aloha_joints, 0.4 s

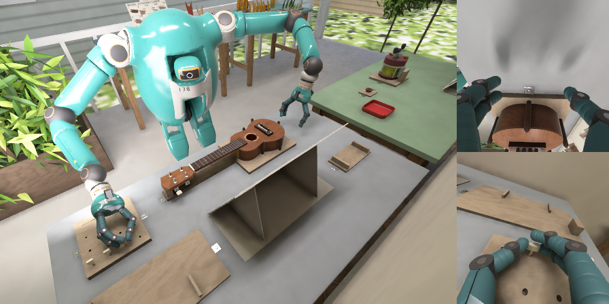R joints 12 60 -18 91 6 -12 124, 573 -460 41, 94 5 -33, 17 -93 34, 7, tips 0 -14 145, 12 5 145, -12 15 147. L joints 63 84 -69 101 -75 62 28, 427 344 57, 1 -28 -96, 100 5 -1, 89, tips 0 54 145, 12 -53 147, -12 -53 147. Torso joints 479. Base. Camera 995 -347 646, -63 38 -68, 54 84 -3
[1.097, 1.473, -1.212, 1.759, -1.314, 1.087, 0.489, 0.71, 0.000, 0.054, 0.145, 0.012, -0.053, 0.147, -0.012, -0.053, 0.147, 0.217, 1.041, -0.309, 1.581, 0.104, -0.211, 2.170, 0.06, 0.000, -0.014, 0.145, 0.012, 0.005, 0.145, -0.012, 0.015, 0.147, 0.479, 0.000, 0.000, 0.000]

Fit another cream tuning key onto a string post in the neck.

[1.097, 1.474, -1.212, 1.759, -1.314, 1.087, 0.488, 0.71, 0.000, 0.054, 0.145, 0.012, -0.053, 0.147, -0.012, -0.053, 0.147, 0.214, 1.063, -0.306, 1.606, 0.119, -0.227, 2.174, 0.00, 0.000, -0.011, 0.144, 0.012, 0.004, 0.145, -0.012, 0.011, 0.145, 0.479, 0.000, 0.000, 0.000]
